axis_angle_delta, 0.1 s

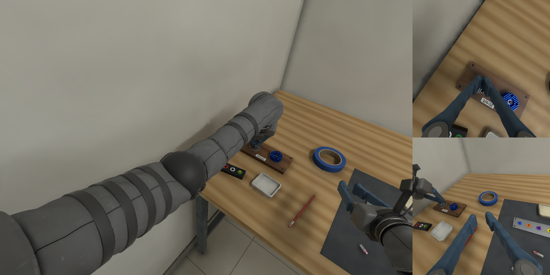R 562 -230 142, 87 13 -47, 14 -99 0, 22. L 767 42 49, 43 2 -90, 3 -100 0, 0. Camera 119 35 639, 69 23 -68, 33 -94 1

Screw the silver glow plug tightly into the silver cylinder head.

right position: 0.2 0.0 -0.1; rotation: -0.13 0.99 -0.09 0.1
left position: 0.0 -0.1 -1.8; rotation: -0.01 0.04 -1.00 12.0; gripper: 0.0
